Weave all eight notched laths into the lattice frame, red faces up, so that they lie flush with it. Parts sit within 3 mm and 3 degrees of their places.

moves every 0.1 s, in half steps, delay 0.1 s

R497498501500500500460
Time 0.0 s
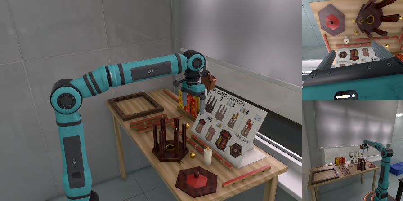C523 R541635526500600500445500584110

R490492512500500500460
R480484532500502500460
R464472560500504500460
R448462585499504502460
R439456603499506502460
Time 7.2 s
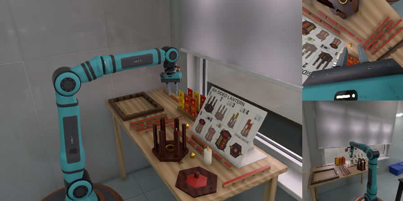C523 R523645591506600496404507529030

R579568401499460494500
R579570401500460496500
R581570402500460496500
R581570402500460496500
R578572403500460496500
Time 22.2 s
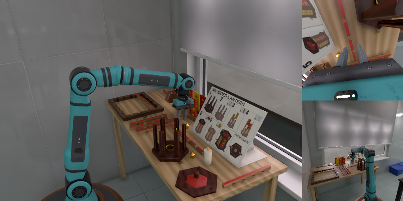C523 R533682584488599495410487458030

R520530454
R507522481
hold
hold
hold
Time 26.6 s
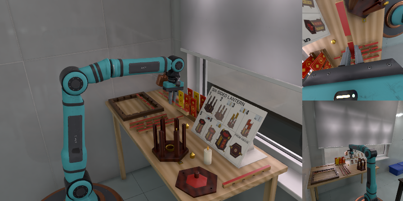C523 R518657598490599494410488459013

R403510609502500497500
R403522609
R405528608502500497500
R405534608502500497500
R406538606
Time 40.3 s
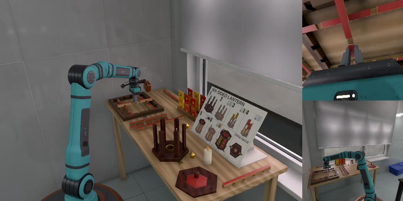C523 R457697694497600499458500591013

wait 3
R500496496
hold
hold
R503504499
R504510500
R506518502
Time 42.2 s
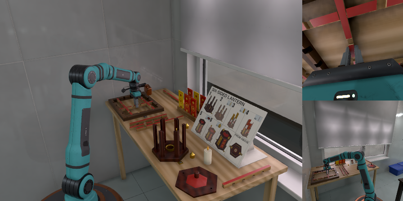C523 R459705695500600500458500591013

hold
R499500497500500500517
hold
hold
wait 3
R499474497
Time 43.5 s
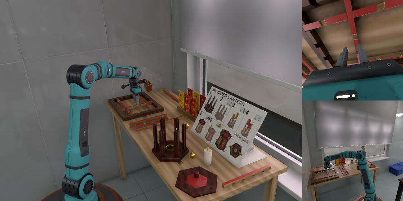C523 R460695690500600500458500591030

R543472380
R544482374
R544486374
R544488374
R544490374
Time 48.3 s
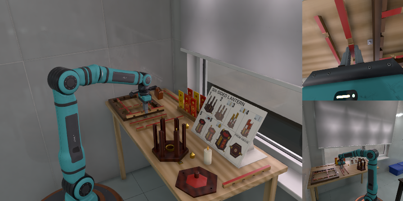C523 R477691642500600499458501591013

R449492624501500503500
R447494625
R447494625
R448494623501500503500
R449492624
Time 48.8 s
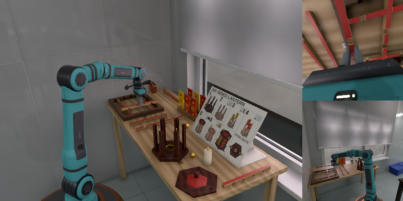C523 R467690668499600498458501591013

R451494623
R449496624
R449500622501500503500
R451506618
R457520605
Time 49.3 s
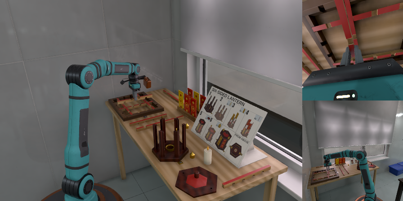C523 R457689694498600498458501591013

R464534586
R476540556
R487536527
R496522507
R498508499
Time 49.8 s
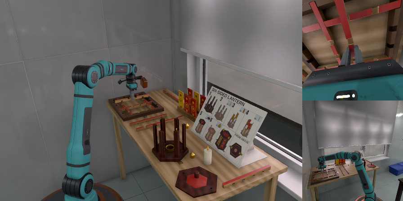C523 R450697711497600498458500591013

hold
hold
R501504498
R504512498
R506518499
R506520499
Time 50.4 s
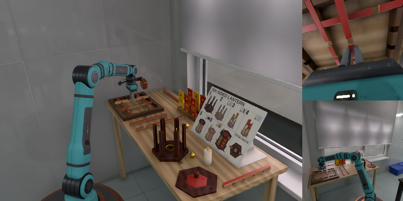C523 R450698711497600498458500591013

R504518500502500497500
R501518498503500495500
R501516498
R499516497503500495500
R499516497
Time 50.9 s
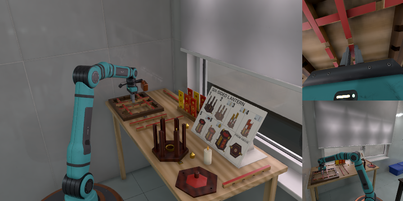C523 R451703711499600500458500591013

R499514497
R498508499
hold
hold
R499500497500500500517
hold
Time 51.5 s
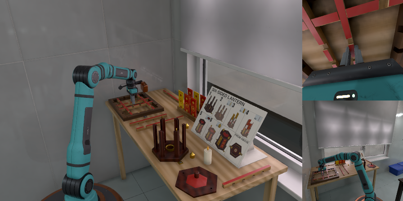C523 R451705711500600500458500591013

R499500497
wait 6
R499496497
hold
hold
R499472497
R502448494
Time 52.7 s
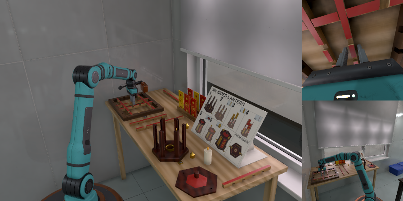C523 R451706711500600500458500591030

R512424470
R523418441500500500503
R537434408
R546454387
R551474376
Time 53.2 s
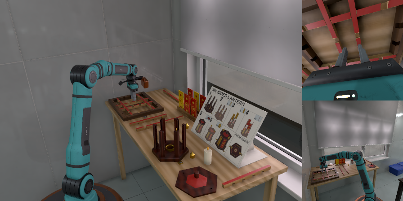C523 R454693704500600500458500591033

R553484372
R553488372
R553490372
R552492370
R552492370
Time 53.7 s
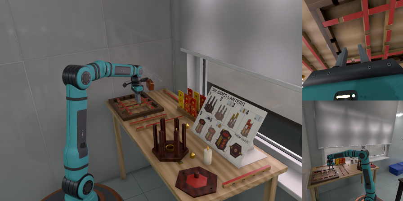C523 R465690679499600500458500591033

R552492370
R553490372
R553490372
R553490372
R552492370
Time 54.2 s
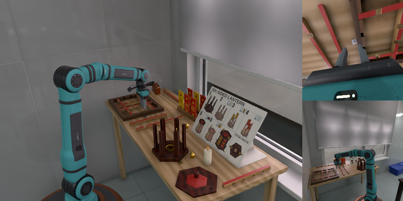C523 R476689652499600500458499591033

R551492371
R548492379
R544492393
R534494417
R523494441
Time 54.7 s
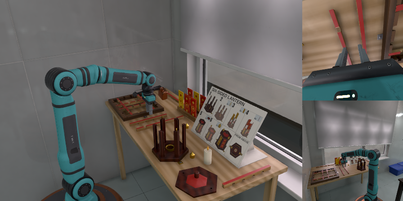C523 R487687625499600500458499591033

R511496467
hold
R500498496
hold
hold
hold
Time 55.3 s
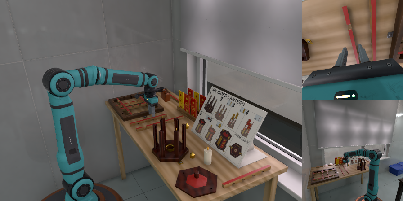C523 R489687620500600500458500591033

hold
R500498500
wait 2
R497520501
R497544501
R497568501
R498576499
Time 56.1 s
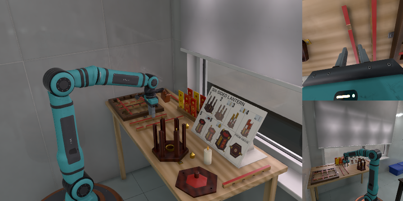C523 R489690620500600500458500591033

R498572499
R498564499
R498550499
R498536499
R499522497
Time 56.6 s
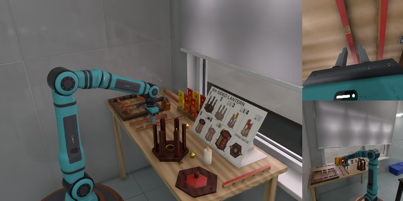C523 R489704620500600500458500591033

hold
hold
R498498499500500500467
hold
hold
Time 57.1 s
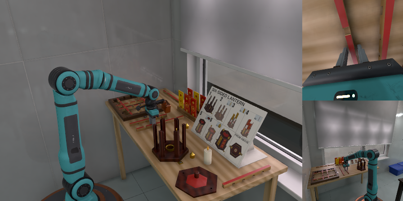C523 R489708620500600500458500591019

hold
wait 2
R498472499
R498446503500502500500
R489418521500510500500
R477410544500522500500
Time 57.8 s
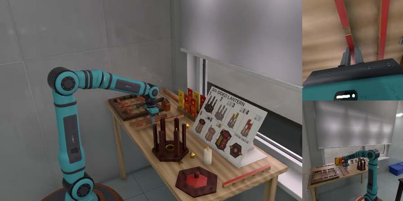C523 R489701621500600500459500591013

R463426569500534500500
R454448587500542500500
R449472595502546501500
R448484600502548501500
R448490597502548501500
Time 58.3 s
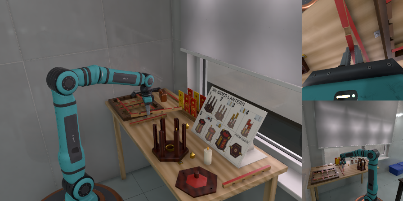C523 R481691636500600500483500599013

R448494597502548501500
R448494597502548501500
R448494600501548503500
R448494600501548503500
R448496600501546503500
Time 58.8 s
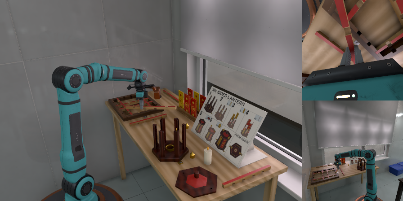C523 R471690656499600500518500598013

R448496597502546501500
R449494598502548501500
R449494598502548501500
R449494598502548501500
R448494597502548501500
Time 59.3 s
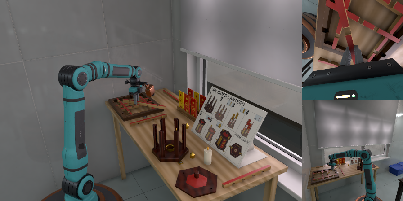C523 R460689677498600501550500587013

R448494597502548501500
R449494598502548501500
R449496598502548501500
R451500597502546501500
R452506595502546501500
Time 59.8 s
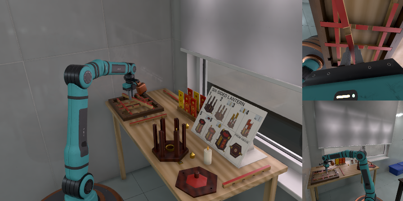C523 R450689698499600502576500564013

R454520587502542501500
R459534576502536501500
R473540549502524501500
R486536526
R496522507
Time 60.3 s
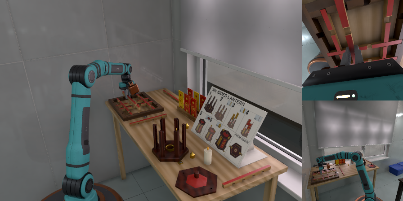C523 R442695714499600503590500543013

R498510499500502500500
hold
R499498497
hold
hold
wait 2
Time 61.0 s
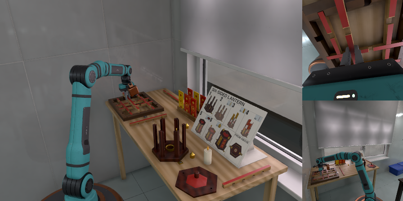C523 R441697714499600503591500541013

R500496496
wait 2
R502502494
R503510492
R504516490
R503520492
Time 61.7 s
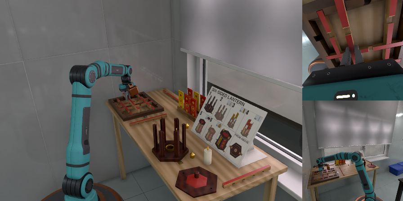C523 R442698714499600503591500541013

R502520494498500499500
R500520496497500498500
R499518497
R499518497
R498516499
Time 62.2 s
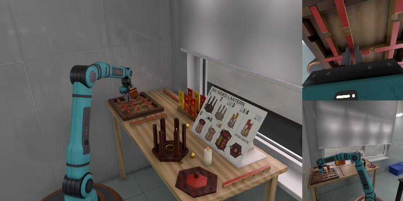C523 R442703713499600501591500542013

R499514497
hold
hold
hold
R499498497500500500517
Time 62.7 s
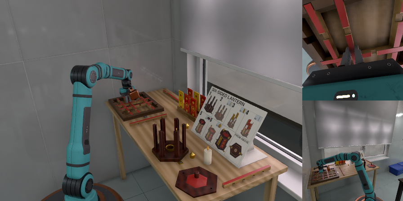C523 R442706713500600501591500542013

hold
hold
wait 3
R500474500
R504450500
R528424508
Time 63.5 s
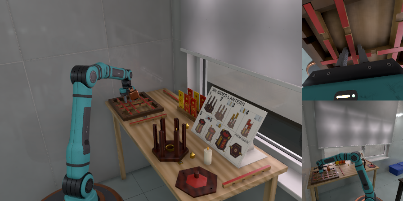C523 R442704713500600501591500542030

R558418518500500500503
R589434531
R610456539
R621474544
R626484544
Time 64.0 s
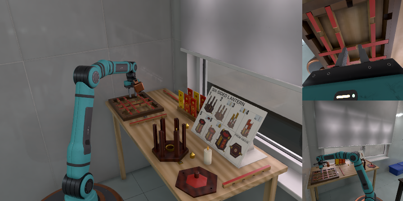C523 R454692717499600501591500542033

R629488544
R629490544
R629490544
R629492544
R628490545
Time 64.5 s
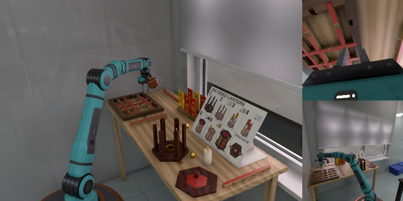C523 R480690727499600500591501542033

R628490545
R628490545499500497500
R626492544
R619492540
R607492537
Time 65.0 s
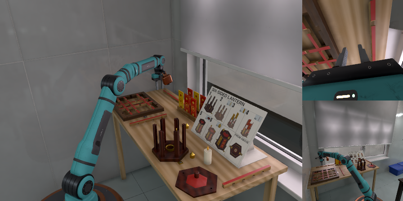C523 R507688737500600500591500542033

R582492528
R556494519
R528496508
R511494502
hold
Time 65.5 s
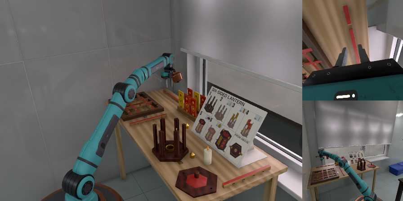C523 R523687743500600500591500542033

hold
hold
R499520497
R499542497
R499566497
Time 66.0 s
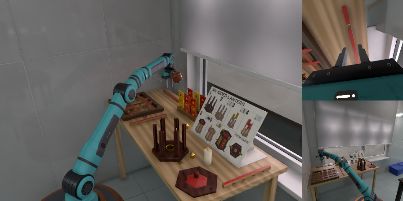C523 R524689743500600500591500542033

R499574497
R497572498
R498562499
R499548497
R499534497
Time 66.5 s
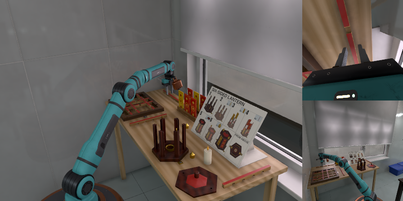C523 R524703743500600500591500542033

R499520497
hold
R499500497
R499498497500500500467
hold
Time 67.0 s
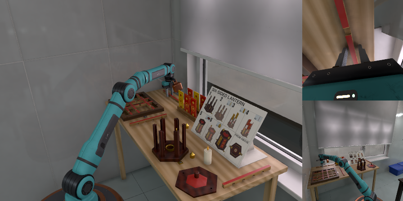C523 R524708743500600500591500542019

hold
hold
R499496497
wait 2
R499472497
R495444497
R474416488
R446406480
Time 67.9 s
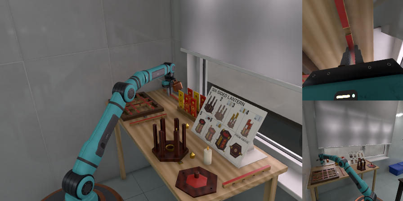C523 R524705743500600500591500542013

R412420468502500501500
R388442460
R372468455502500501500
R368482454
R364488454502500501500
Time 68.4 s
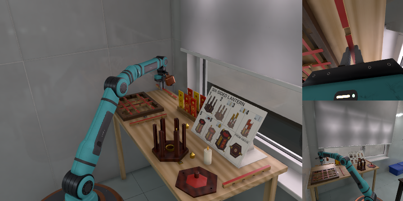C523 R507691737500600501591500542013

R366490453
R365490452
R367490451
R366494453
R369500452502500501500
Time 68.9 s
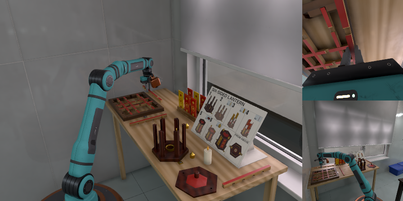C523 R479690728500600502591499541013

R382516458
R399530464
R435540475
R464538486
R488524492
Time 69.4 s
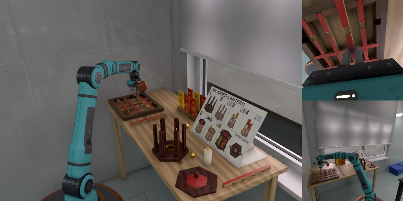C523 R456694721500600503591499541013

hold
R499500497
hold
hold
R499504497
R500510496500498500500
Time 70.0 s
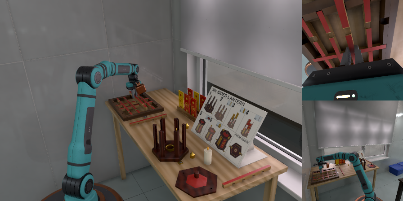C523 R455697720499600502591500541013

R502518494
R503520492
R502520494498500499500
R502518497497500498500
R501518498
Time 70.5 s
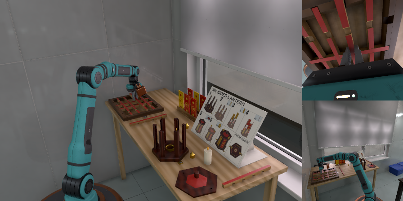C523 R455701719499600502591500542013

R499518497
R499516497
R499512497500500500500
R499508497
hold
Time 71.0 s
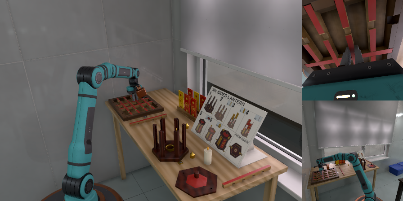C523 R455705719500600501591500542013

hold
R498500499500500500517
hold
hold
R499496497
hold
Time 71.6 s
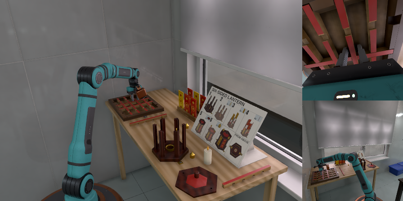C523 R455706719500600500591500542030

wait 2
R499470497
R503442492
R515416469502494501500
R532408438502488501503
R550422406500482500500
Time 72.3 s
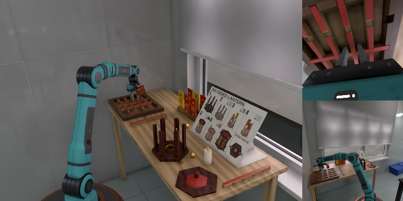C523 R456699718500600500591500542030

R560438387500480500500
R565456375500478500500
R567464372500476500503
R568468370500476500500
R568470370498476499500
